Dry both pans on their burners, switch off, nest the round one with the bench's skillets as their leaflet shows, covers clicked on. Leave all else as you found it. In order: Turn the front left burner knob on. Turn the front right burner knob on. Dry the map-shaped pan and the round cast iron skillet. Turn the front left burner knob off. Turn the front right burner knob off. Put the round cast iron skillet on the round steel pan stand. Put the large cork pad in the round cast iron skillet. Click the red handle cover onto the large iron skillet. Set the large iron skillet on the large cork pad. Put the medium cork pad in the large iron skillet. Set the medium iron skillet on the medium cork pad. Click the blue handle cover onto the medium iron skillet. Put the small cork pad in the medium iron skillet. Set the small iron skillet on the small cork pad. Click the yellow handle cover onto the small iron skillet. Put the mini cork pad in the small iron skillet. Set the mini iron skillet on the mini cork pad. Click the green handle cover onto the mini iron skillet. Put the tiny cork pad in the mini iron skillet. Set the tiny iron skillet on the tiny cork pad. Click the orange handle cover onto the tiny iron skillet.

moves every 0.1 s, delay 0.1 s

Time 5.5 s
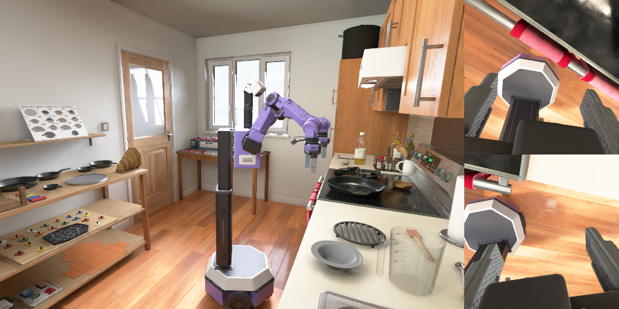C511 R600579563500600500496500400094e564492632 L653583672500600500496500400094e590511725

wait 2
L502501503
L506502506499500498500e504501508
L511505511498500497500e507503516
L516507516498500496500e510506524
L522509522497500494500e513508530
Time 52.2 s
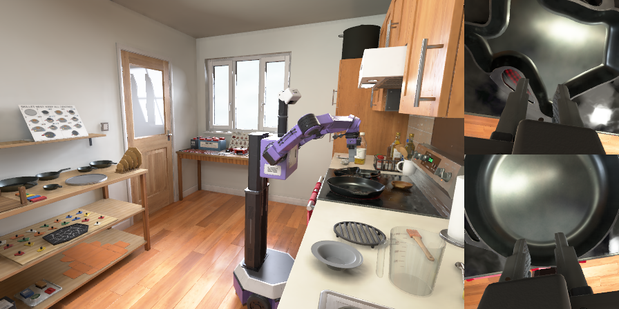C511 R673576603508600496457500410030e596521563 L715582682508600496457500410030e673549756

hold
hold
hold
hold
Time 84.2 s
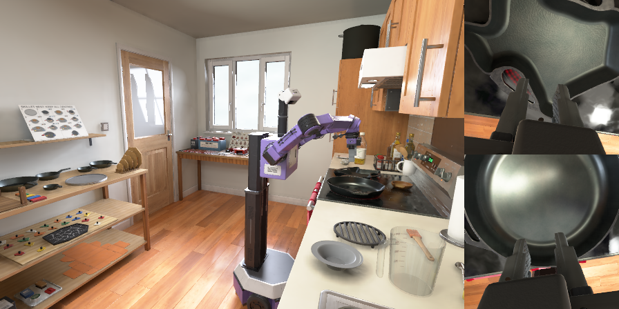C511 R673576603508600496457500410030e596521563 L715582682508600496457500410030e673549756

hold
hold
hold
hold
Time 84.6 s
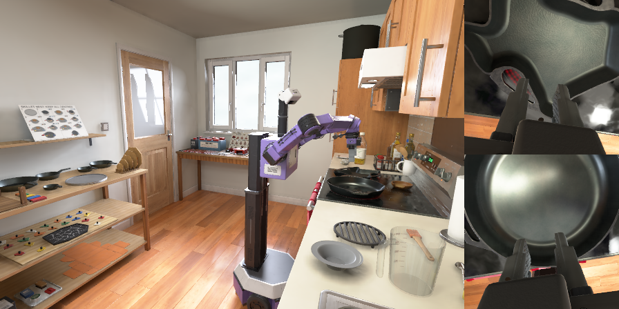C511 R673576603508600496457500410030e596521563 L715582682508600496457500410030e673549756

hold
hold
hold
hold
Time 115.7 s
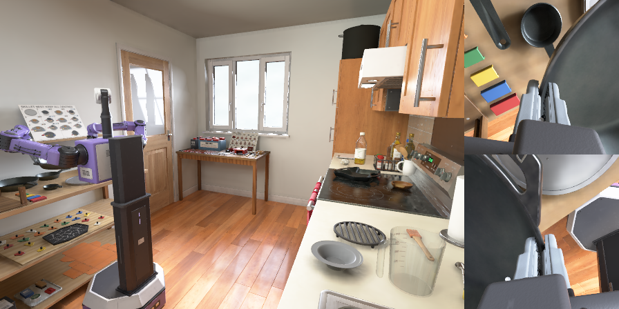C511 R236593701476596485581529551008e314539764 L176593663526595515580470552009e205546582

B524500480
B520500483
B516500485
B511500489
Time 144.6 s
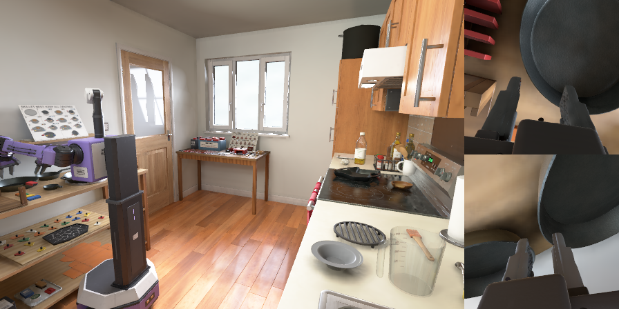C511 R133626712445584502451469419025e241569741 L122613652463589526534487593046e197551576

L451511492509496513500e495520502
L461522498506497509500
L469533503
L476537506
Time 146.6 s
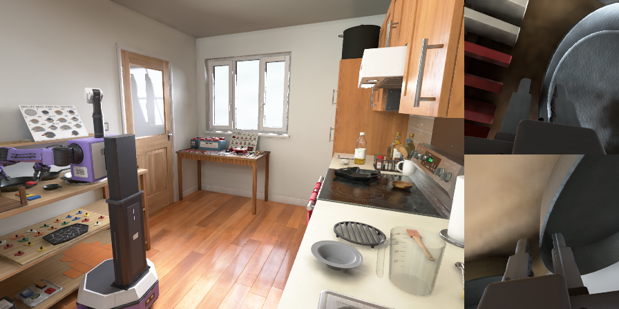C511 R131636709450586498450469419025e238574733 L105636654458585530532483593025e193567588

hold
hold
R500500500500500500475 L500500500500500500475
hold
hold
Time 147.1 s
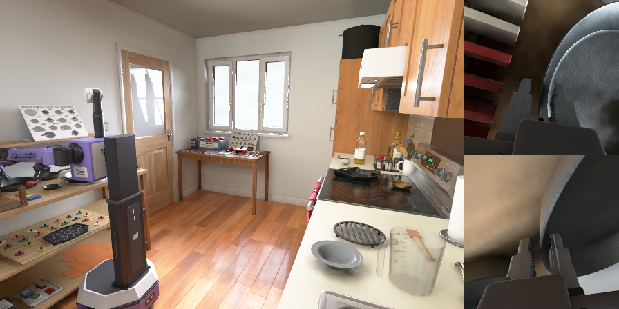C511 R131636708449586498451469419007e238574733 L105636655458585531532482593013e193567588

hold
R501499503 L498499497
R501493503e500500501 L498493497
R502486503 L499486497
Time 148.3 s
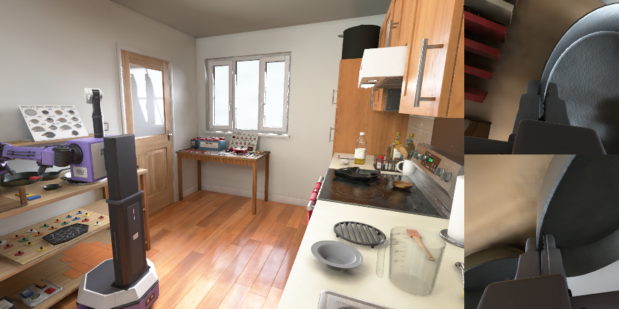C511 R141626707449586497449467421006e244567747 L116626653459585532530480593009e196558577

R550472497503500500500e523480528 L542471494497505502500
R553471496503502500500e523478525 L542471495497507502500
R557472495503505499500e524474522 L541471496498509502500
R557473494503506499500e522475518 L538471497498511502500
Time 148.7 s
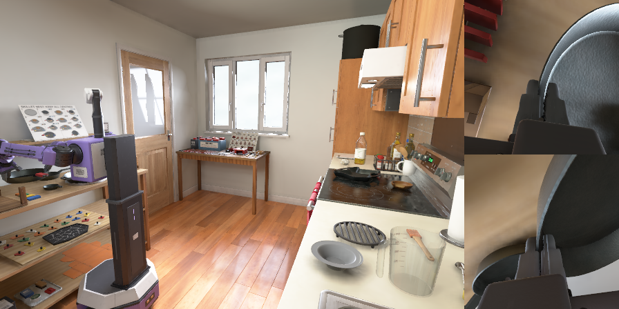C511 R155619705448586498448466422006e251561756 L129619652460586532532480593010e199552568

R544479496503505499500 L528477497
hold
R513492501
hold
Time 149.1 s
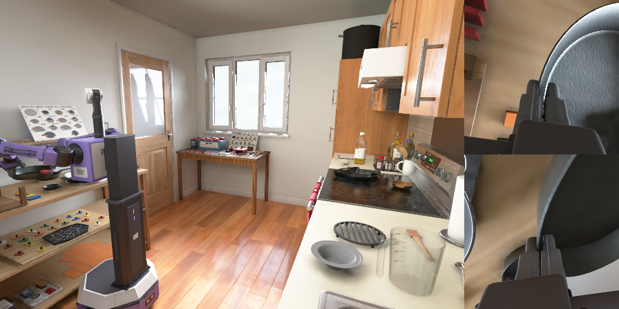C511 R170613703448586502442466426006e257555761 L139613652463586536539480590009e203549562

hold
hold
L501492497498502504500 B500500499
B496500492
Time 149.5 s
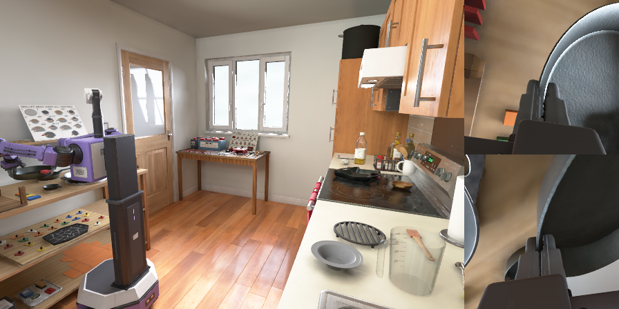C511 R169613703449586502441466426006e257555761 L139613652463586536540480590009e203549562

B490500479
R505494503 B483501463
R507492504 L503491499 B477501449
R507492505503498499500 L503491500 B472502438
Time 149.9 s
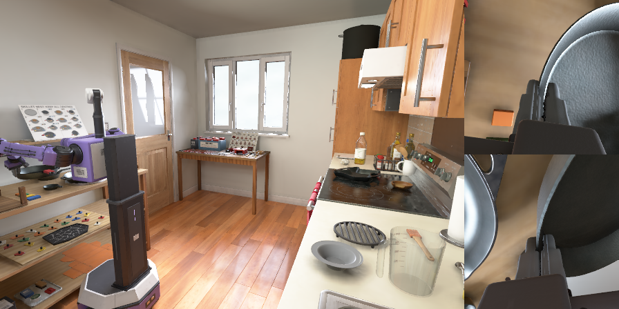C511 R176614709449586505437467430006e267555762 L143613660465586538545479587009e202549566

L502491499 B468502431
B466502427
L499493497 B466502428
R504494500 B468502429
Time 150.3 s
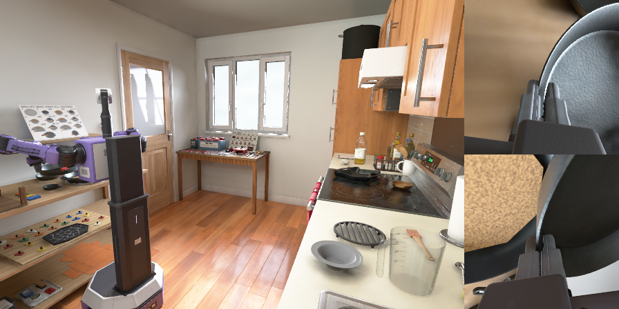C511 R204613728451586515424467444006e303555761 L161613686473586544561480577009e200549582

B471502436
B475502446
B480501459
R502494499 L496493496 B487501474
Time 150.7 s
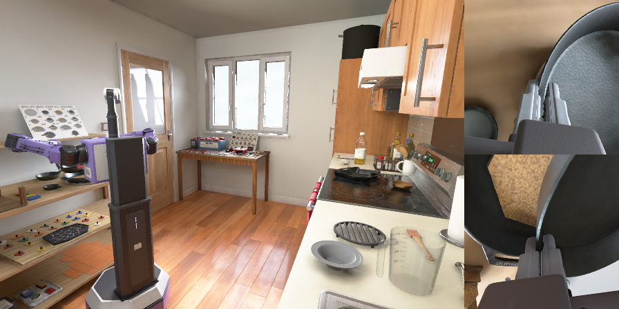C511 R234613740455586524415467459006e337555754 L184613708482586548575480563009e202549598

R501494498 B494500489
R500495499 L495494495
hold
R502495500
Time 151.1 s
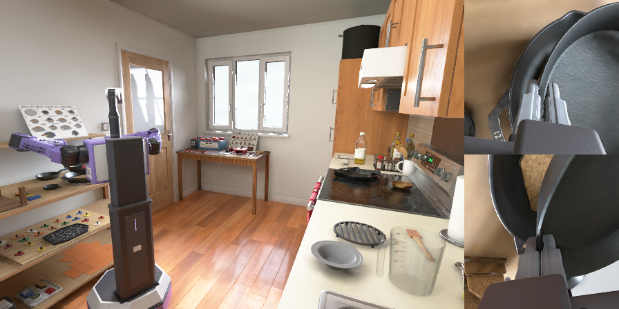C511 R241613741456586526413467463006e345555751 L190613711484586549578480560009e203549602

hold
L499492497499502504500
hold
hold
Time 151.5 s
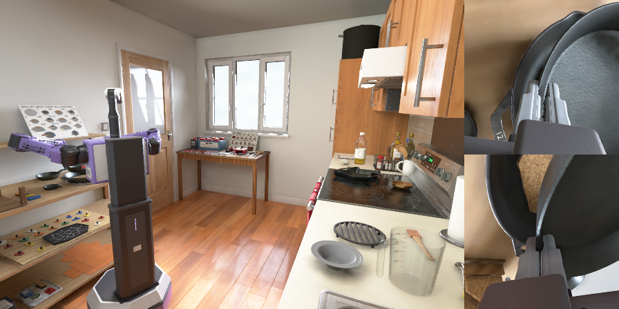C511 R241613741456586526413467463006e345555751 L190613711484586549577480560009e203549601

hold
hold
hold
R507496492501505499500 L498495503500507503500
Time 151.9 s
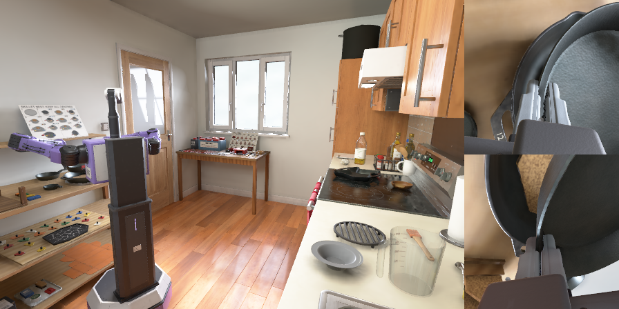C511 R240613741456586526413467463006e345555751 L189613711485586549578480560009e203549601

R511495486502511498500 L494494507500515504500
R513495480503516498500 L490494513500521505500
R512495478503517497500 L489494516501523505500
R510498478502518497500e478484488 L489495518501523505500
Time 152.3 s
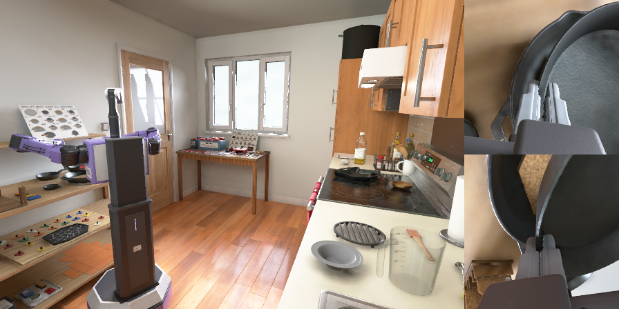C511 R243613738460586532409467475005e342550749 L188613714491586551585480549010e202552604

R509500478501518497500e475486486 L490497519501522505500
R507502479500518497500e476487486 L491499519502521505500
R506503479500517497500e476488485 L492501518502520504500
R505506481500515497500 L494503516502519504500
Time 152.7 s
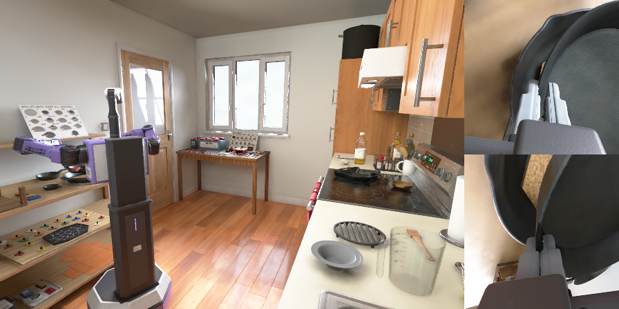C511 R244614732467586539406467493005e336548746 L186614720501586551593480531010e202555609

R504508482501512497500 L495506514502517504500
R504514486501509497500 L496511511502513504500
R504518489500505498500 L497516508502509504500
R503523493500502498500 L497520504502506504500
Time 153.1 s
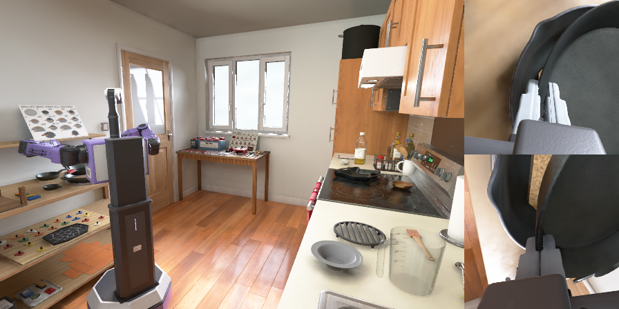C511 R244619727475586545406467510005e327546741 L185619725511586551597480514010e203562617

R504525495e491514499 L497521502
R504522496 L498519500
R504518497 L498514499
R504512497 L498508499
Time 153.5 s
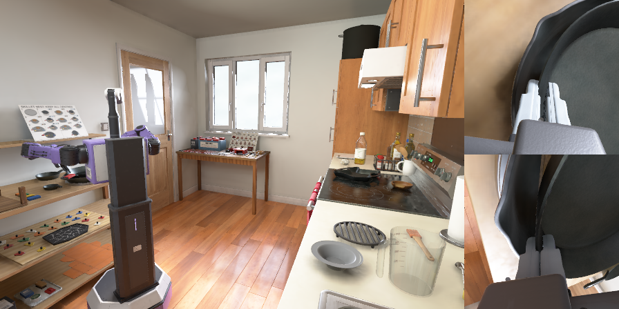C511 R244628726476586545407467513005e325550741 L185628726512585551597480511010e203565619

R504506497 L498503499
R504503498
hold
L497501498
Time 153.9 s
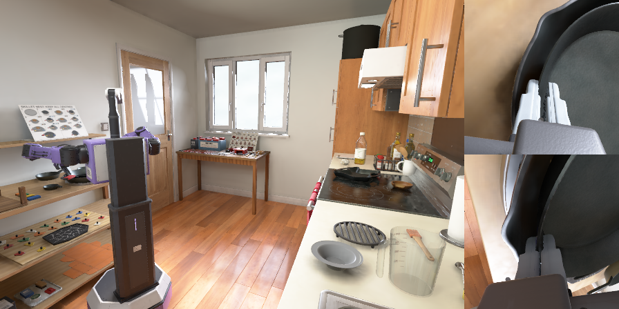C511 R244630726475586544407466513006e325551741 L185629726512585551597480511009e203566619

hold
hold
R503501499501499496510 L497501498500501504510
R503501499501499496508
hold
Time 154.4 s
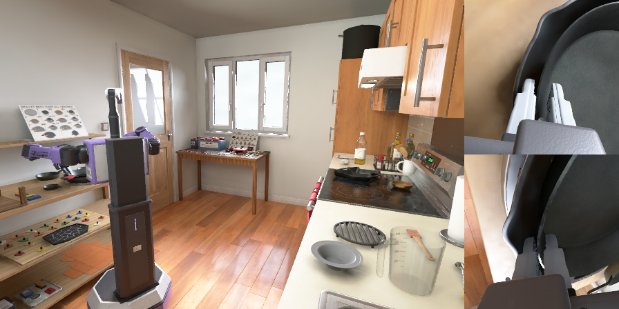C511 R245630725475586545406467512013e325551741 L185629726511585551598481510018e203566619

hold
R503494499 L496495499
R507484499 L494486499e499499498
R509472499e511484502 L493475498e499493496
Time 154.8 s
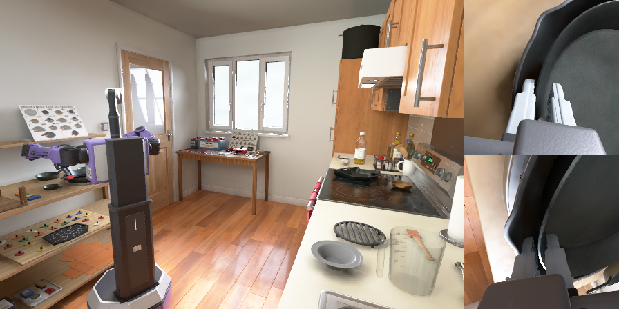C511 R245630725476586545406468511013e324551741 L185629726511585551598482510018e203566619

R509461498e514480502 L493465498
R509460499499503500500e513480500 L497464495500502502500
R509464500498508501500e511480498 L500465492499505503500
R510471502496514502500 L502471485497509504500
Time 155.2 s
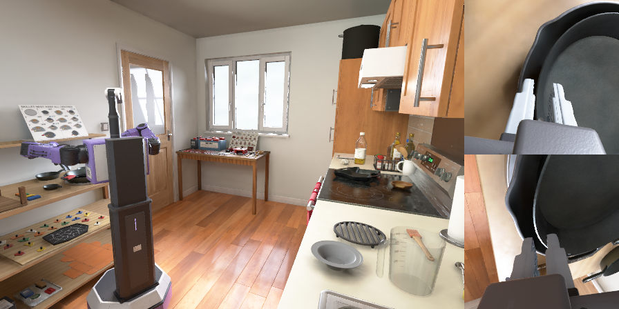C511 R248618725477586545406469513014e328545741 L183619725510585551598484509019e203563618

R511478502495519502500 L504476478495513505500
R512482501494522503500 L504481473494515507500
R513485501494524503500 L505485469493517508500
R513486502493524504500e506486496 L506488467492518508500
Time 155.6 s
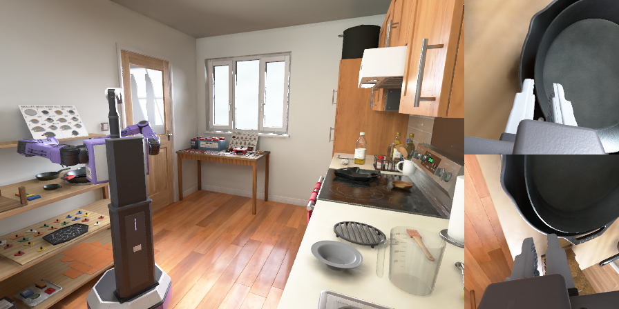C511 R251611725483588544411467532014e331539740 L184612718511588546599490497019e202559614

R514487502493525504500e507488497 L506489466492519508500
R513487502493525504500e507488497 L506489466492519508500
R513488501493525504500e507488497 L506489466492520508500
R513487501494524503500e508487496 L506489466492520508500
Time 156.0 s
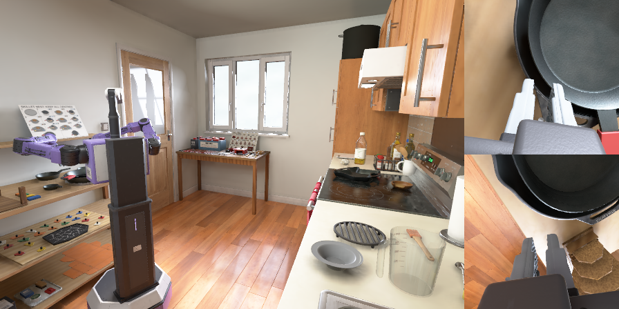C511 R256607726492591540427467560014e334534738 L186608707510593535597499475019e202555606

R513487501493524503500e509487497 L506489466492520509500
R513487501493524504500e510487497 L506489466492519509500
R513487501493525504500e511488497 L506489466492519509500
R513487501493525504500e511489497 L506489466492519508500
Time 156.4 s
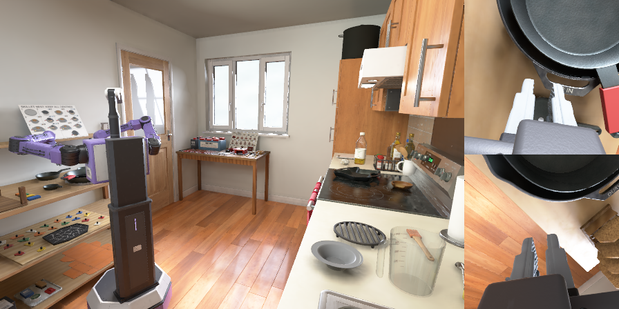C511 R259603726497593536444469577014e336531738 L187605697508596527590505458019e202553601

R513487501493525504500e511489497 L505489466492519508500
R513487500493524504500e512489497 L505489466492519508500
R513487500493524504500e513489498 L505489466492519508500
R513488500493524503500e513490498 L505489466492519509500
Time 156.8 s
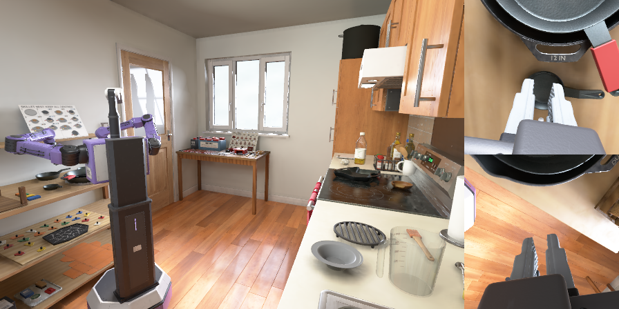C511 R263599727501596529468473591014e340527737 L189601687503598518579508440019e202552595

R512487500493524503500e513491498 L504489467492519509500
R512487500493525503500e514491498 L504489467491519509500
R512487501494525504500e515491498 L504489467491519508500
R512488501494525504500 L504488466491520508500
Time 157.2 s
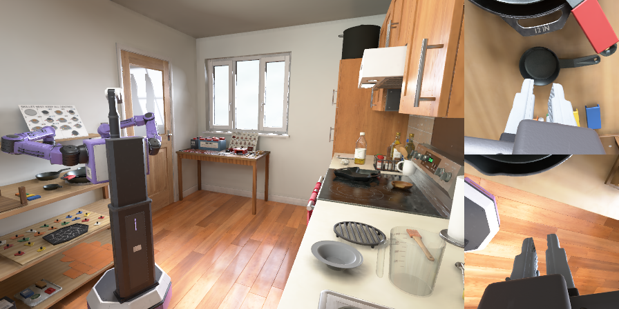C511 R268595727504598520498480598014e345524736 L190597675496600509562510422019e203551587

R512487500493524504500 L504488466492520508500
R512487500493524504500 L504488466492519508500
R512487500493524504500 L504488467492519509500
R511487500493524504500 L504488467492519509500
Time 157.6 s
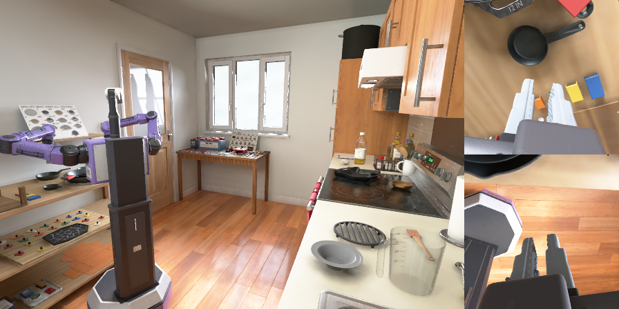C511 R271592727504599513521487597014e349522736 L191594666489599503546508412019e204551582

R511487501493525504500e518495499 L504488468492519509500
R511487501493525503500e518496499 L504488468492519508500
R511487501493525503500e519497499 L504488468492519508500
R509489500494520503500 L504490473493516507500
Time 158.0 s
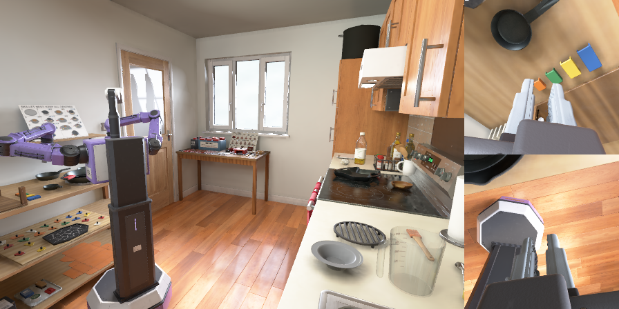C511 R275587727502600503550496587014e356519735 L193590655478598498524504403019e206552573

R506492500496513502500 L502494482
L501497491497505502500
R501499500
hold
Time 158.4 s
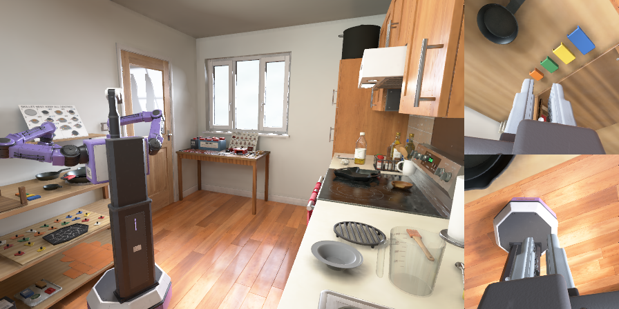C511 R276585727500600500559500581014e359519735 L193588650474597497515501401019e207553570

hold
hold
B500500498
B500500491
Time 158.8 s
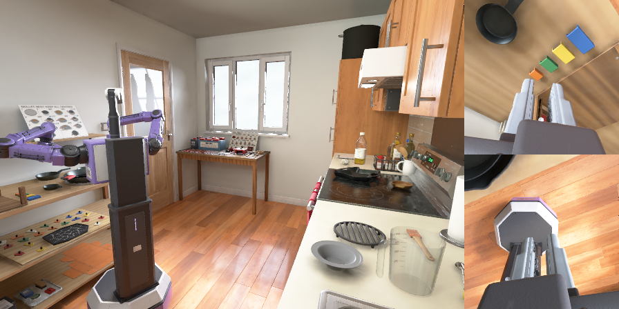C511 R276585727500600500559500580014e359519735 L193588650474597496515500401019e207553570

B500500480
R501500501 L501500501 B500500468
B500500458
B500500450
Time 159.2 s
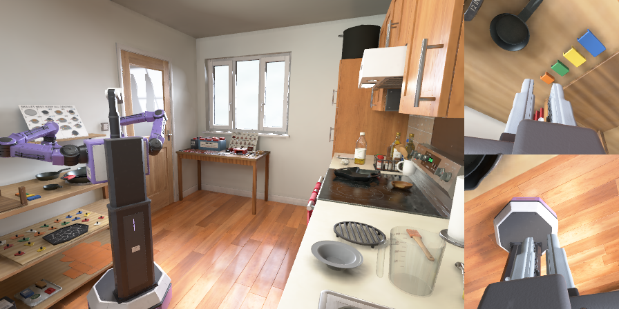C511 R285585731500600500566500575014e368519732 L195588662474597499507500400019e203553581

L501500501 B500500442
R501500500 B500500435
L501500501 B500500428
L501499501 B500500424
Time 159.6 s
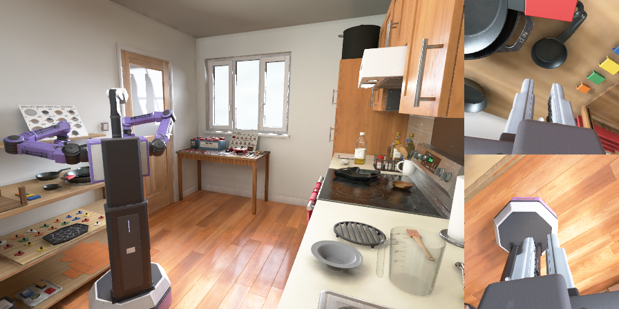C511 R302585737500600500577500564014e382519726 L203588683474597503491500400019e198553598

B500500421
R501500500 B500500419
L500500500500501500500 B500500419
B500500420
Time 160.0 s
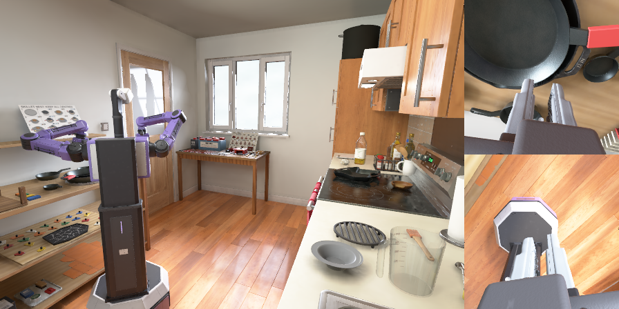C511 R329585741500600500590500544014e404519711 L220588712476597509467500405019e195553630

B500500422
B500500426
B500500432
B500500439
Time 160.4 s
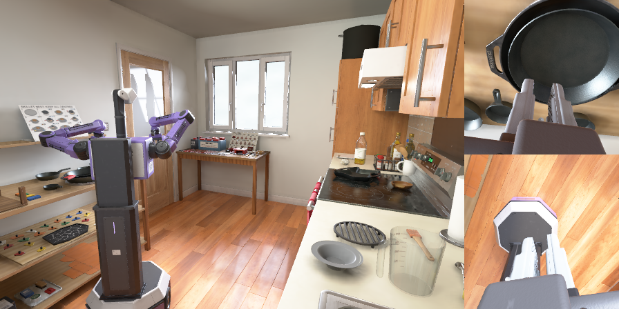C511 R355585738500600500597500522014e421519692 L242588734478597514446500416019e199553661

B500500447
B500500455
L499500499 B500500464
R499499500 B500500475
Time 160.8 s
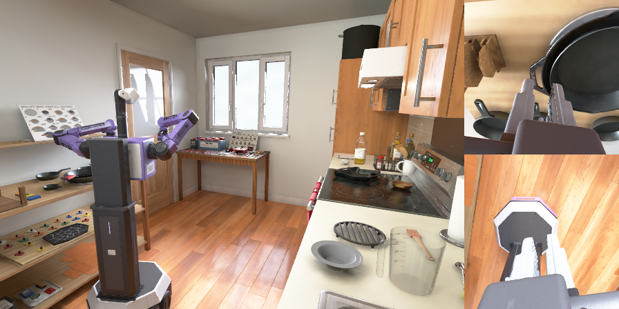C511 R371585733500600500600500507014e430519676 L259588746481597517434500425019e206553682

B500500486
R498499500 L498500499500499500500 B501500495
B508500500
R499500501 B519500501
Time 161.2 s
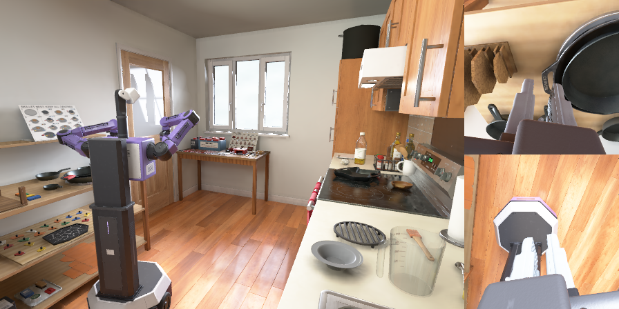C511 R375585731500600500600500503014e433519671 L263588749481597518432500427019e209553688

L500501502500500500500 B531500501
L501502505 B541500501
B550500501
B557500500
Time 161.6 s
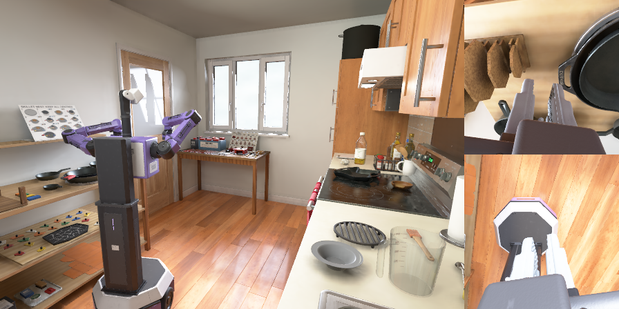C511 R377585749500600500600500504014e435519689 L266588766481597518432500427019e212553705

B563500500
B566500500
B567500500
B567500500
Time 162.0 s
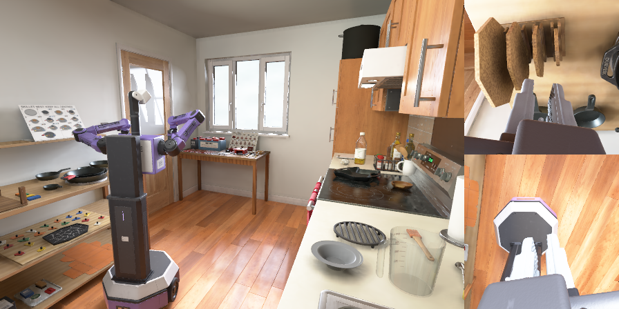C511 R382585776500600500600500504014e439519716 L270588793481597518432500427019e216553732

B564500500
B559500500
B552500500
B544500500
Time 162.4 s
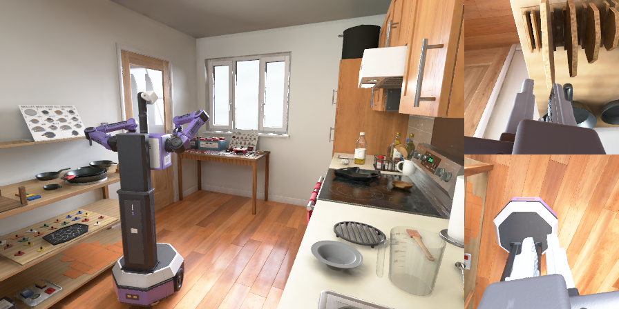C511 R386585802500600500600500504014e443519741 L274588819481597518432500427019e220553758

B533500500
B522500500
B511500500
hold
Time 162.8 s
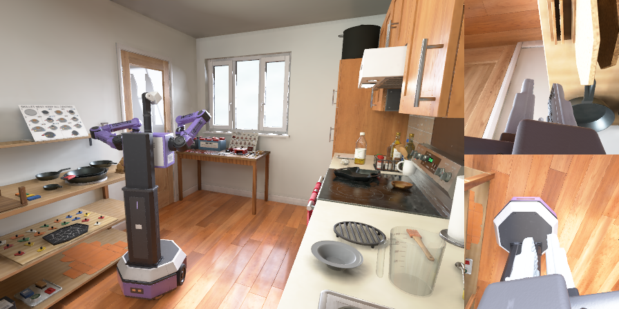C511 R387585812500600499600500504014e445519751 L275589829481597518432500427019e222553767

hold
hold
hold
hold
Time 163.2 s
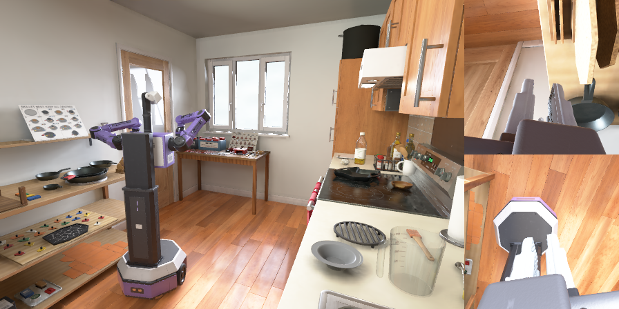C511 R387585811500600500600500504014e445519751 L275588829481597518432500427019e222553768

hold
hold
hold
B500500503
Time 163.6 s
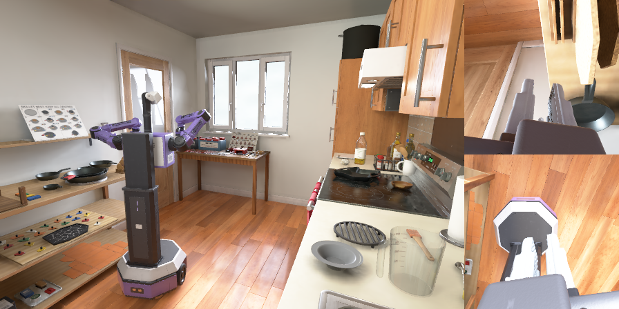C511 R387585811500600500600500504014e445519751 L275588829481597518432500427019e222553768

B501500510
B502500519
B503500529
L498500500 B504500538
